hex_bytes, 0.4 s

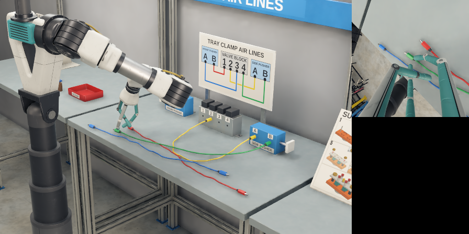R -248 941 2208, -32 90 28, 68 43 -59, 46, tips 0 53 154, 15 9 199, -16 9 199. Base. Camera 980, 0 38 93, 100 0 0

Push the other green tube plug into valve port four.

80D8698E97EF7FC800BC0800800800800800800800800800800800800
